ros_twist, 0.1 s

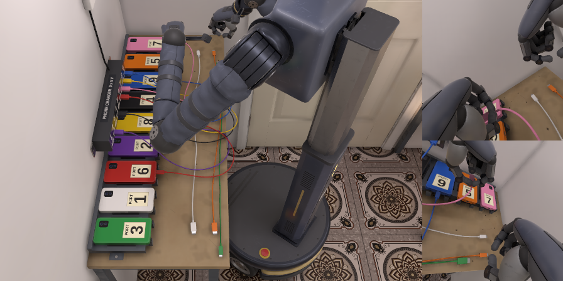R 400 -127 142, 0 0 -100, 99 17 0, 0, tips 17 36 106, 18 58 108, 7 43 74, -10 40 66, -21 39 60. L 491 4 154, 22 -22 -95, -63 72 -31, 0, tips 18 -41 107, 19 -53 108, 7 -46 63, -11 -43 55, -22 -42 51. Base. Camera -268 834 1144, 34 -46 -82, -80 -60 0

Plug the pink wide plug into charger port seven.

right_twist: {linear: {x: -0.002, y: 0.006, z: -0.003}, angular: {x: 0.00, y: 0.00, z: 0.00}}
right_gripper: {position: 0.000}
right_thumb: {thumb_x: 0.000, thumb_y: 0.000, thumb_z: 0.000}
right_index: {index_x: 0.000, index_y: 0.000, index_z: 0.000}
right_middle: {middle_x: 0.000, middle_y: 0.000, middle_z: 0.000}
right_ring: {ring_x: 0.000, ring_y: 0.000, ring_z: 0.000}
right_little: {little_x: 0.000, little_y: 0.000, little_z: 0.000}
left_twist: {linear: {x: 0.000, y: 0.000, z: 0.000}, angular: {x: 0.00, y: 0.00, z: 0.00}}
left_gripper: {position: 0.000}
left_thumb: {thumb_x: 0.000, thumb_y: 0.000, thumb_z: 0.000}
left_index: {index_x: 0.000, index_y: 0.000, index_z: 0.000}
left_middle: {middle_x: 0.000, middle_y: 0.000, middle_z: 0.000}
left_ring: {ring_x: 0.000, ring_y: 0.000, ring_z: 0.000}
left_little: {little_x: 0.000, little_y: 0.000, little_z: 0.000}
cmd_vel: {linear: {x: 0.034, y: 0.000}, angular: {z: -0.19}}
